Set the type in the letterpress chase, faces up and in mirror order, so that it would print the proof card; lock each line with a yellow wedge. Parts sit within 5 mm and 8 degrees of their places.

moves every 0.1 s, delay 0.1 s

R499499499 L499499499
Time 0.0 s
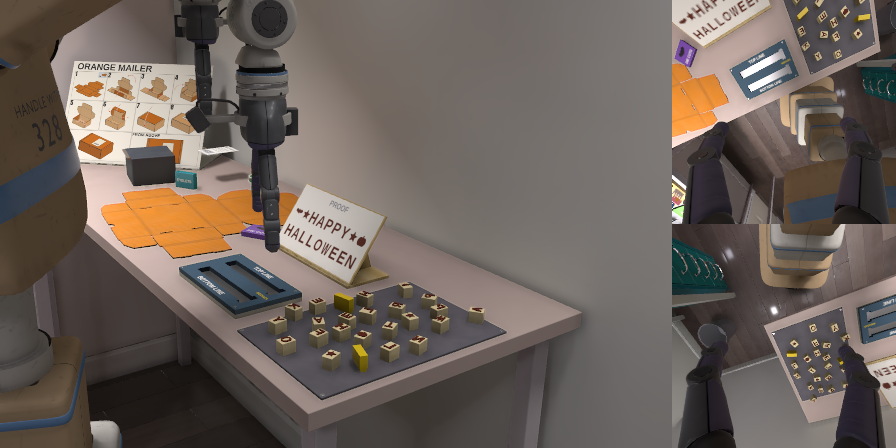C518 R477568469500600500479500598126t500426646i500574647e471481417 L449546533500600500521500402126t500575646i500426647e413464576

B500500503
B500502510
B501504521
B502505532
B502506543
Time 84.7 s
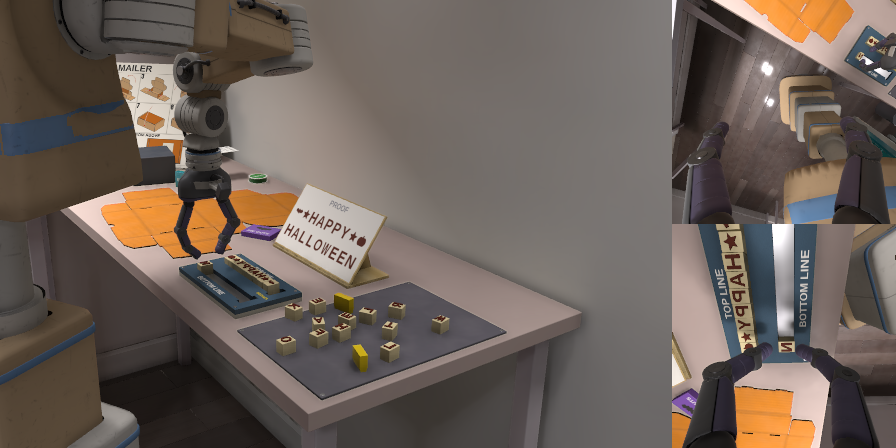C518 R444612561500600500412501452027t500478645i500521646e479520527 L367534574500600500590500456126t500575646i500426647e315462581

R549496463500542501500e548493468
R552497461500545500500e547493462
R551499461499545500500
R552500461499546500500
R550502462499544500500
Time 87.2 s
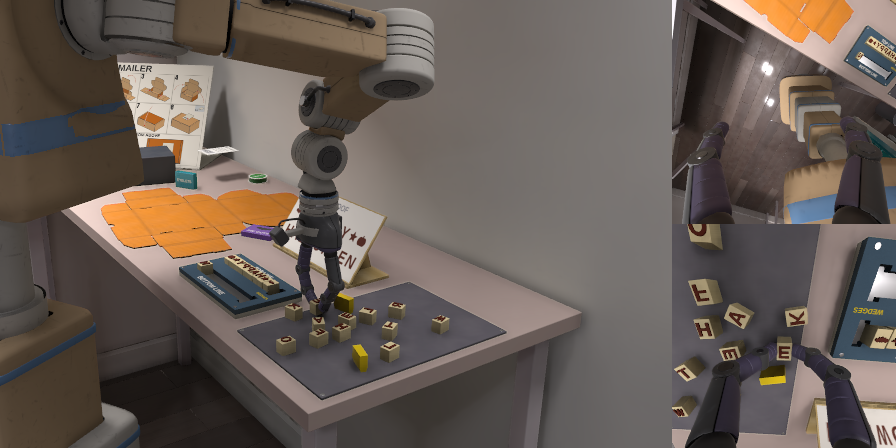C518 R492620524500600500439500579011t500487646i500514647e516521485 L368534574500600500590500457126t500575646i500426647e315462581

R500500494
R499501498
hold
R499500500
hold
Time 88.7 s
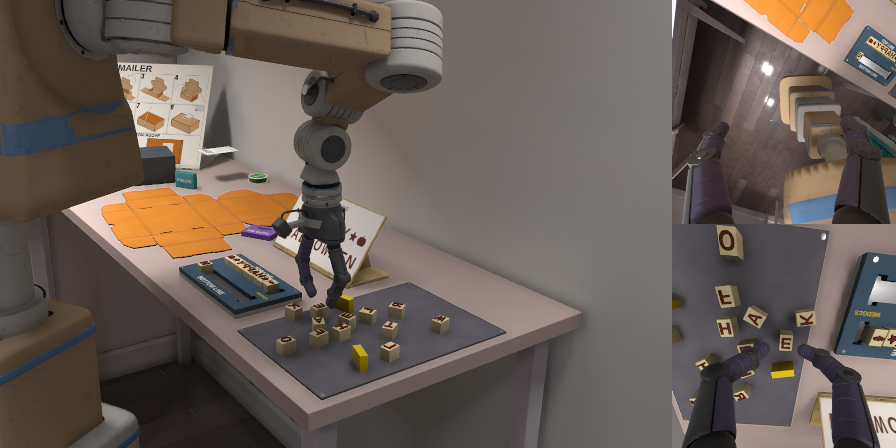C518 R493615521500600500437499578034t500474646i500525646e518518482 L368534574500600500590500457126t500575646i500426647e315462581

R525500480500486500500
R522506481500488500500
R514506487500492500500
R506503494
hold
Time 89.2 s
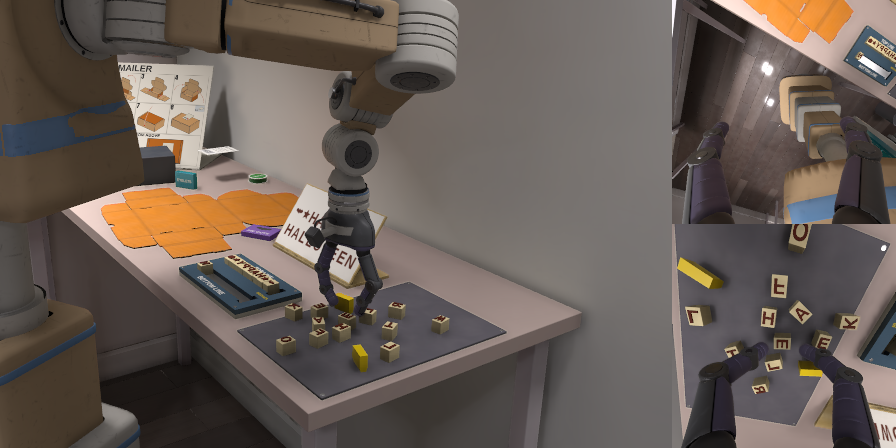C518 R503616513499600501424499565035t500474646i500526647e520516471 L368534574500600500590500457126t500575646i500426647e315462581

hold
hold
R498508499500500499500t500505500i500495500
R498516499
R498514499t500505500i500495500
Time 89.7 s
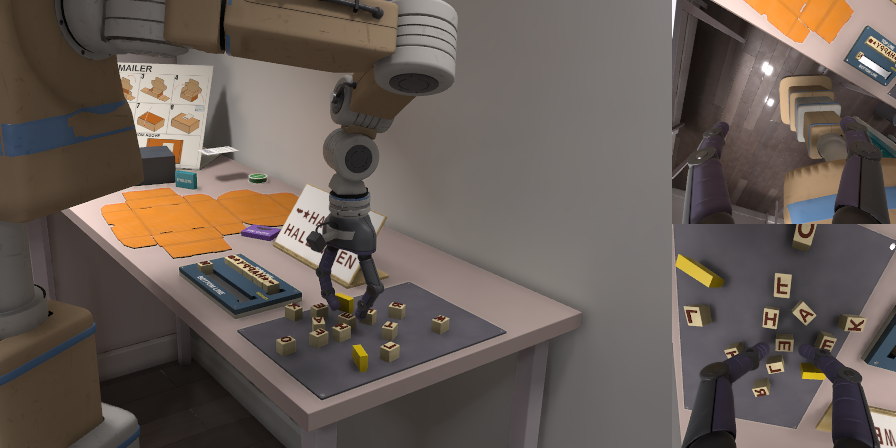C518 R503619513500600500424500565029t500477646i500523647e520518472 L368534574500600500590500457126t500575646i500426647e315462581

Rt500505500i500495500
R499499500t500505500i500495500
R499496500t500505500i500495500
R499489500t500501500i500498499
R498481500t500509496i500484493
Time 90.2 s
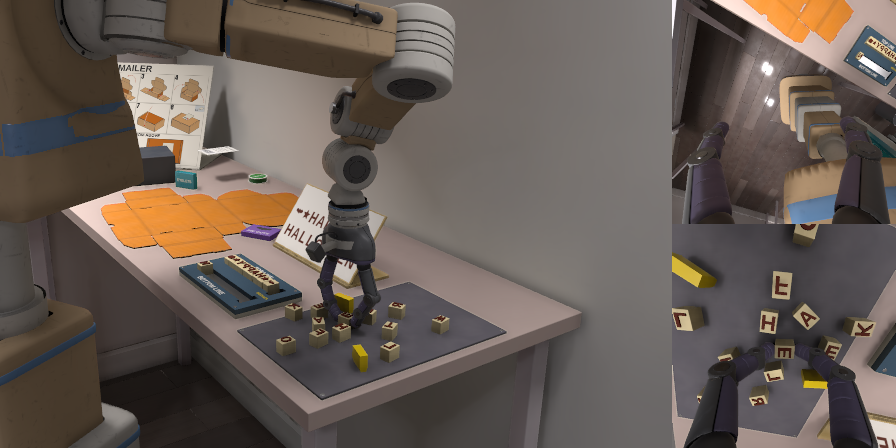C518 R503620513500600500424500565020t500482646i500519647e520519472 L368534574500600500590500456126t500575646i500426647e315462581

R496476502500498500500t500518491i500471485
R491476505499495500500t500525487i500464480
R480483513499488500500e497493523
R469490523500480500500e493496537
R458494531500473500500
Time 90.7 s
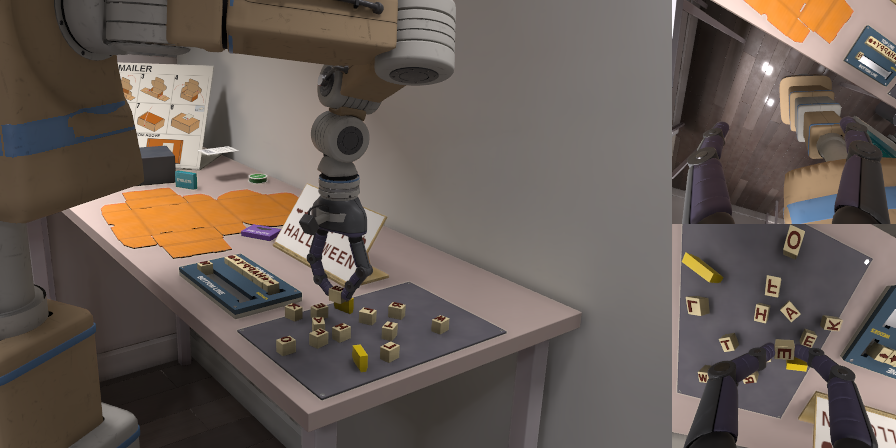C518 R498611517500600500417500556016t500484645i500517646e520515474 L368534574500600500590500456126t500575646i500426647e315462581

R451495536500469500500t500523489
R450496537500469500500
R449496537500468500500
R450498536500468500500
R450499536500468500500e461500550
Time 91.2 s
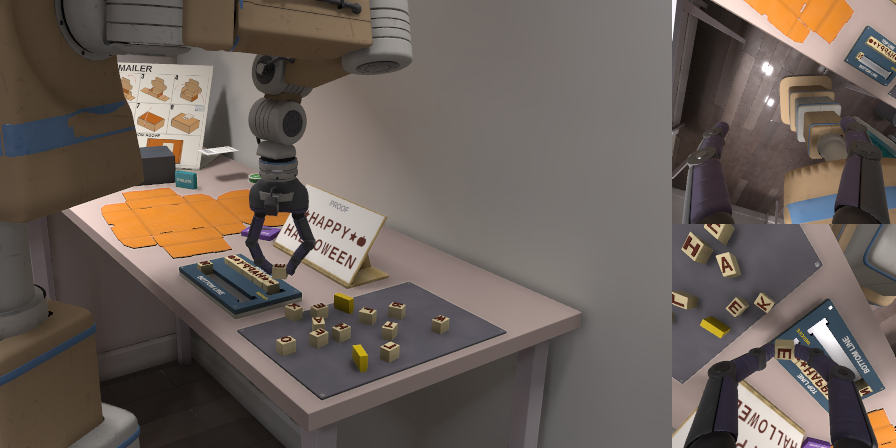C518 R474609535500600500400501505016t500484645i500517646e510516501 L368534574500600500590500457126t500575646i500426647e315462581

R449501537500468501500e457500546
R451502535500469501500e454500541
R455505531500471500500
R462507527501475500500
R474508518501484500500
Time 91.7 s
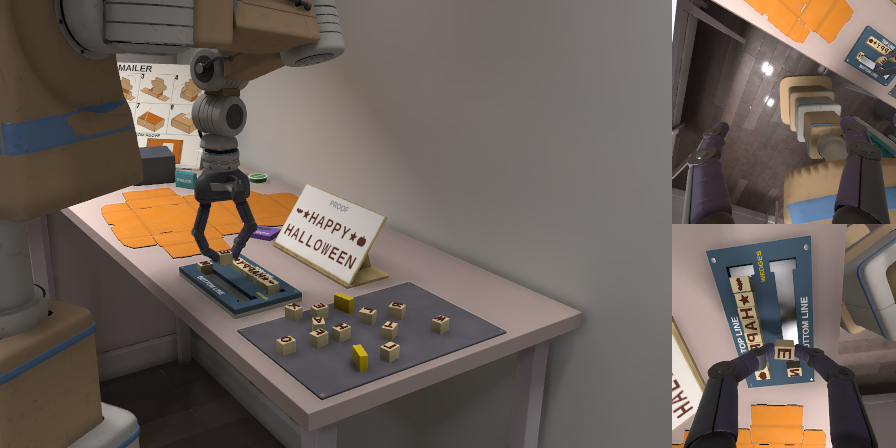C518 R449611554500600499412500452016t500484645i500517646e488516523 L368534574500600500590500457126t500575646i500426647e315462581

R487506509501492500500
R496503502501496500500
hold
hold
hold
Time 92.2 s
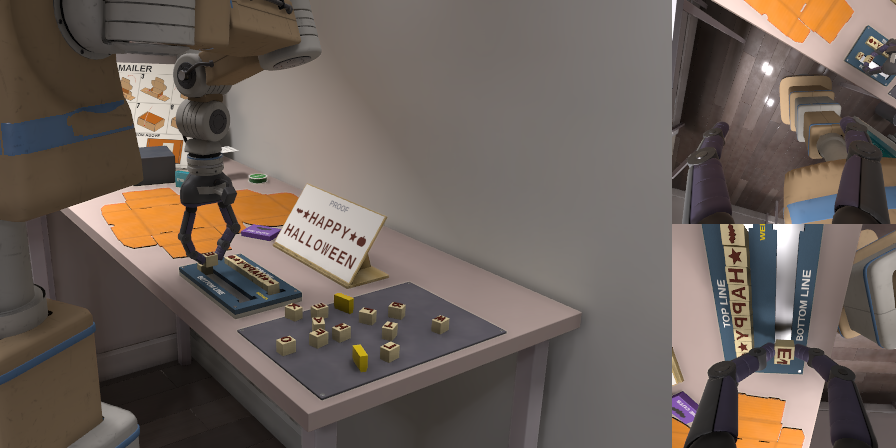C518 R444614557501600500419500442016t500484645i500517646e479518528 L368534574500600500590500456126t500575646i500426647e315462581

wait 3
R501499498
hold
R501499498
hold
hold
R499505501
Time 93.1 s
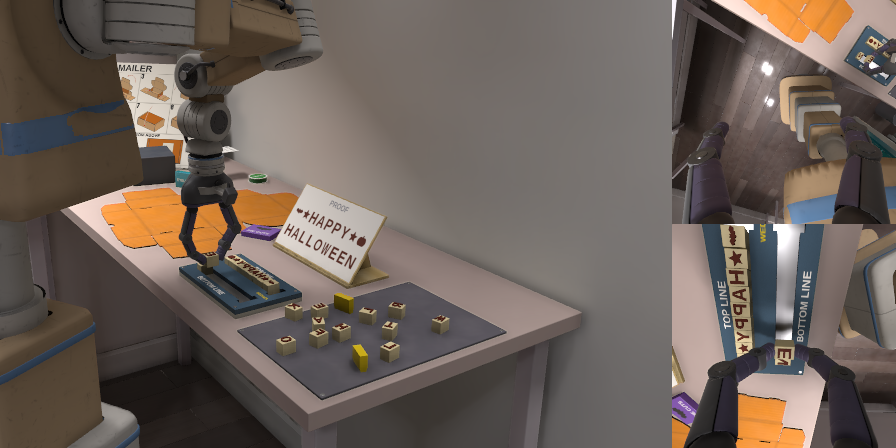C518 R445614557501600500419500442016t500484645i500517646e480518527 L368534574500600500590500457126t500575646i500426647e315462581

R498510503500501500500
R498511503
R499508502
R499505501
R499503499
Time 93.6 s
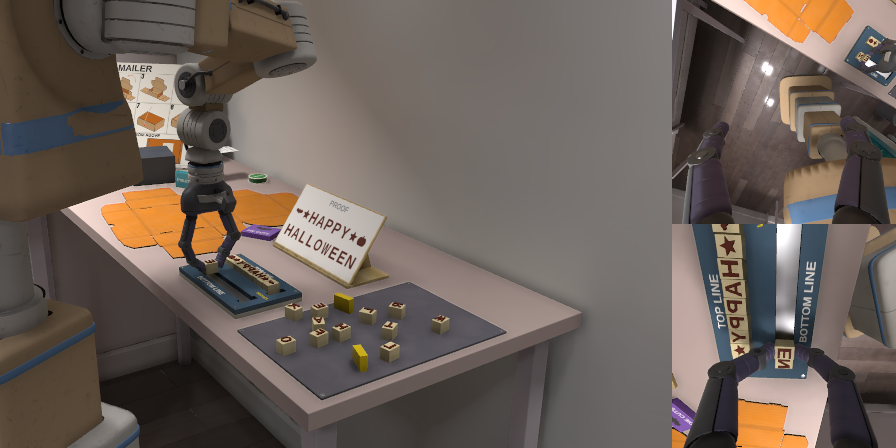C518 R444619559501600500418500443016t500484645i500517646e477521528 L368534574500600500590500457126t500575646i500426647e315462581

R500501499
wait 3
R500499499t500512495i500481493
Rt500499500i500499500
Rt500498500i500502500
R499499499t500497500i500504500
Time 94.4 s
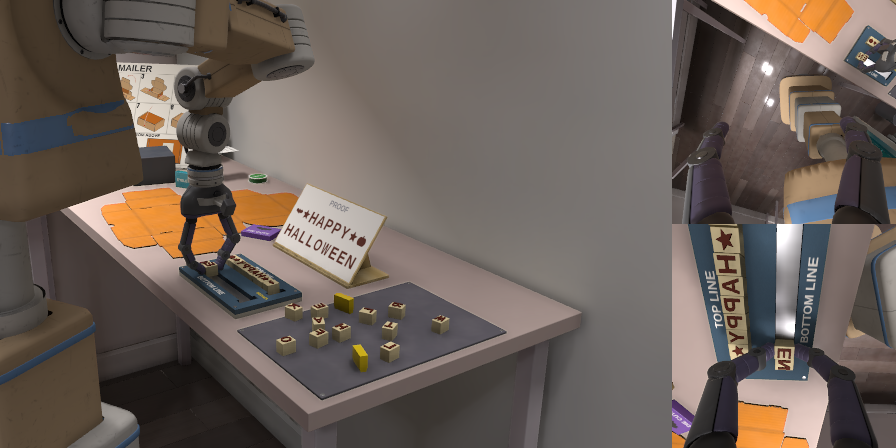C518 R444619559501600500418500443018t500483645i500517646e477522528 L368534574500600500590500457126t500575646i500426647e315462581

R500494499t500494500i500507500
R501487499t500493500i500508500
R503482497i500506501
R507482492i500503501
R519486484500499500500
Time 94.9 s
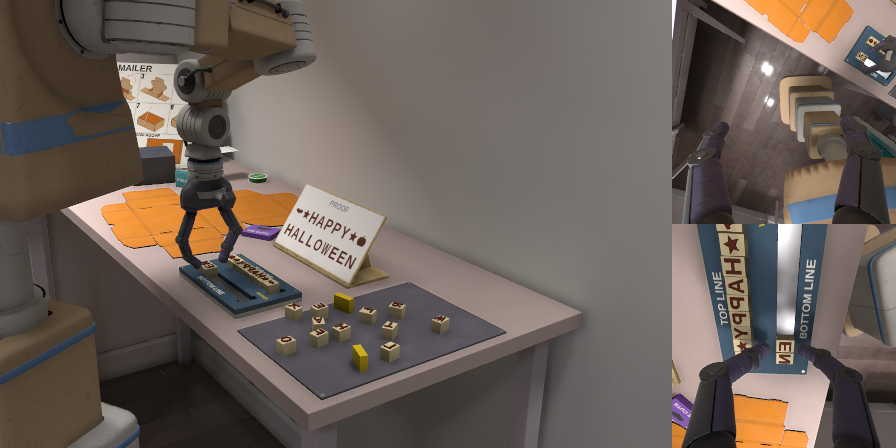C518 R444615559501600500418500443034t500475645i500525646e478519528 L368534574500600500590500457126t500575646i500426647e315462581

R532492475t500500501
R543495467500499501500i500499500
R548496462500499501500e546491466
R551497459500498500500
R551498459
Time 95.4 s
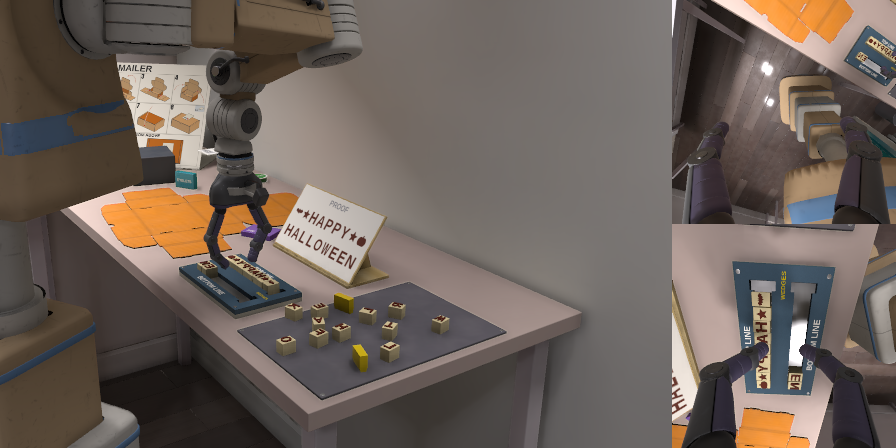C518 R463611545500600501419500441035t500474646i500526647e501514513 L368534574500600500590500457126t500575646i500426647e314462581

R549500460499499500500
R549502460499499500500
R545506463
R538508469500499500500
R525508479
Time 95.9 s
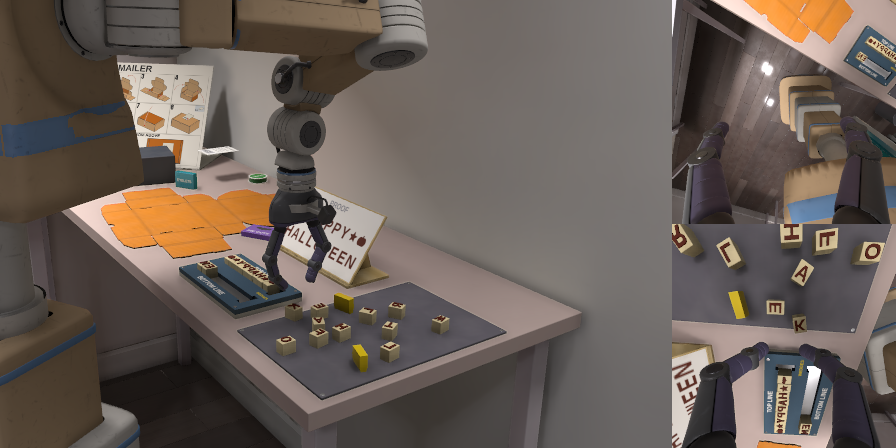C518 R487613525500600500420500440035t500474646i500525647e516513489 L368534574500600500590500457126t500575646i500426647e314462581

R514507488
hold
R500500499
hold
hold
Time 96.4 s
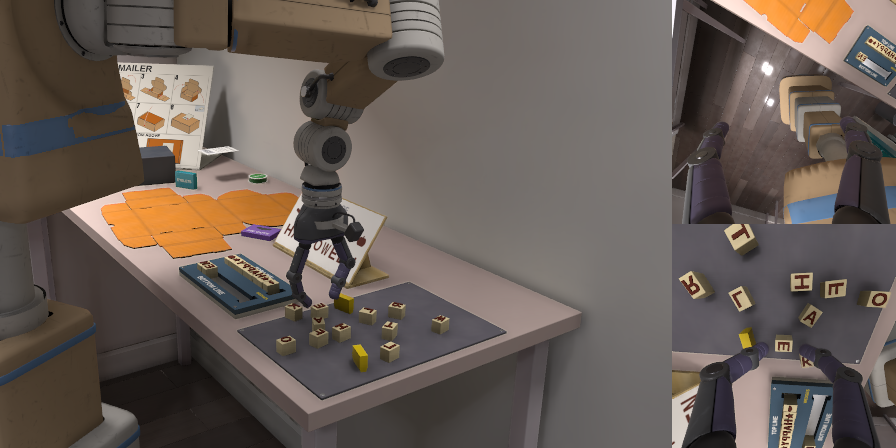C518 R493616521499600500421500439035t500474646i500525647e517514485 L368534574500600500590500457126t500575646i500426647e315462581

hold
hold
R499499500
R498499501
hold
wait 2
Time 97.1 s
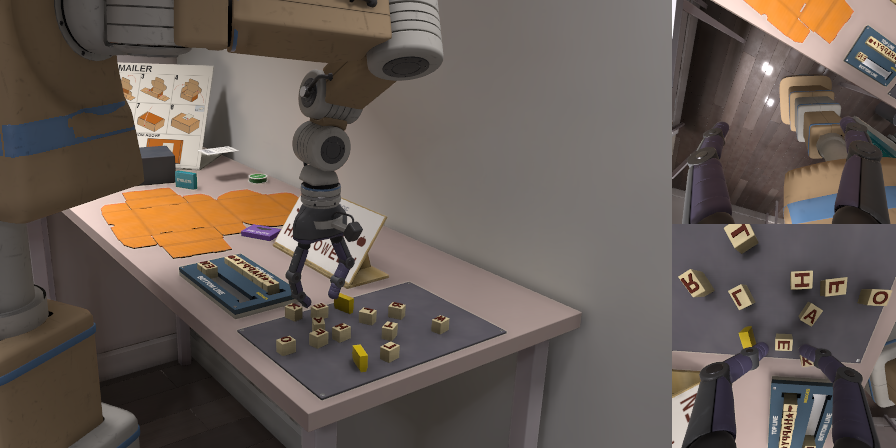C518 R493616522500600500421500439035t500474646i500525647e517514485 L368534574500600500590500457126t500575646i500426647e315462581

R499507500t500506500i500494500
R498515500500499499500
R498512499t500506500
R499504499500500500500t500506500i500494500
R499499499t500506500i500494500
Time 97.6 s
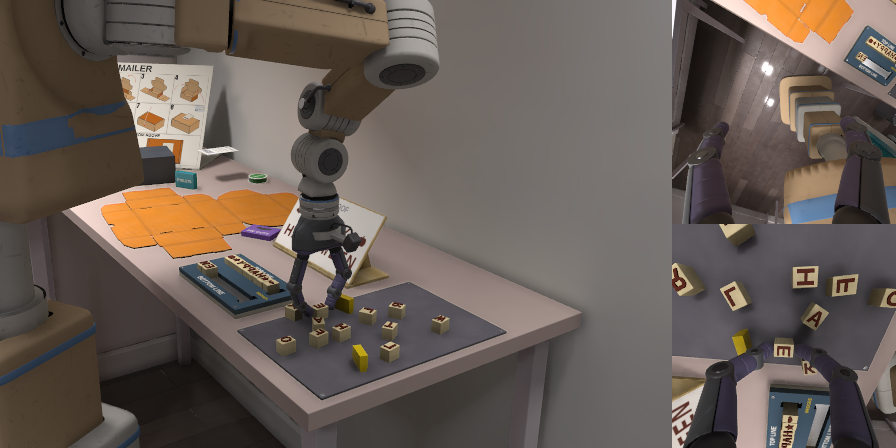C518 R492620522500600500421500439023t500480646i500520647e516517487 L368534574500600500590500457126t500575646i500426647e315462581

R499497499t500506500i500494500e500496502
R499490499t500509496i500486494
R499481500t500518491i500472486
R496476502t500525486i500462477
R490476506i500464480
